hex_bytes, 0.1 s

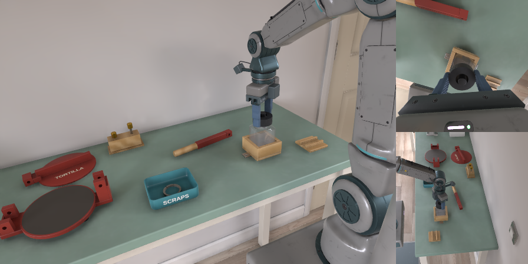R 168 375 744, 2 100 1, 66 -1 75, 57. Camera 494, -4 48 88, 100 8 0

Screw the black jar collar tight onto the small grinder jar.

8008008007FD8076B05D0
